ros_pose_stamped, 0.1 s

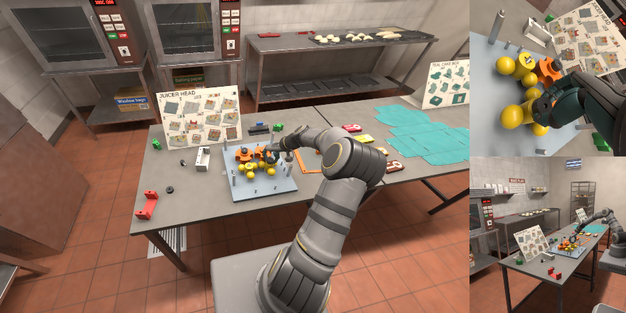R 529 -127 95, 0 0 -100, 75 66 0, 24, tips 11 19 104, 18 55 105, 4 55 104. Base. Head -12 47. Camera 18 141 713, 67 -14 -73, -20 -98 0
pose: {position: {x: 0.5295, y: -0.1271, z: 0.0950}, orientation: {x: -0.410, y: -0.912, z: 0.002, w: 0.001}}
gripper: {position: 0.0240}
thumb: {thumb_x: 0.0111, thumb_y: 0.0186, thumb_z: 0.1042}
index: {index_x: 0.0180, index_y: 0.0553, index_z: 0.1050}
middle: {middle_x: 0.0037, middle_y: 0.0552, middle_z: 0.1045}
base: {forward: 0.0000, left: 0.0000, turn_left: 0.000}
head: {pan: -0.202, tilt: 0.819}

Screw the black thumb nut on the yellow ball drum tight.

pose: {position: {x: 0.5280, y: -0.1277, z: 0.0954}, orientation: {x: -0.665, y: -0.747, z: 0.002, w: 0.002}}
gripper: {position: 0.0088}
thumb: {thumb_x: 0.0143, thumb_y: 0.0321, thumb_z: 0.1019}
index: {index_x: 0.0172, index_y: 0.0471, index_z: 0.1028}
middle: {middle_x: 0.0041, middle_y: 0.0521, middle_z: 0.1034}
base: {forward: 0.0001, left: 0.0001, turn_left: 0.000}
